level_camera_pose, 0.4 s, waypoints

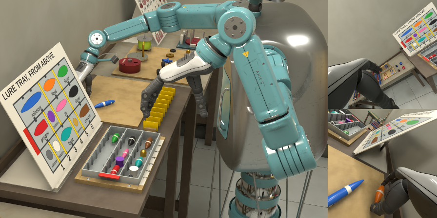R -256 871 1769, -1 100 -1, -58 -2 -82, 36, tips 15 12 124, 15 82 125, 6 44 66. L 50 511 1007, 0 100 0, 100 0 -1, 96, tips 15 12 123, 21 -106 124, 4 -106 125. Base. Camera 900, 2 45 89, 100 -5 0
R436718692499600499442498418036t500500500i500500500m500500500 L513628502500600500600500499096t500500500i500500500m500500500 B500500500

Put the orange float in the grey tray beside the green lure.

R444708690499600499442498418022t500507500i501493499m500501497
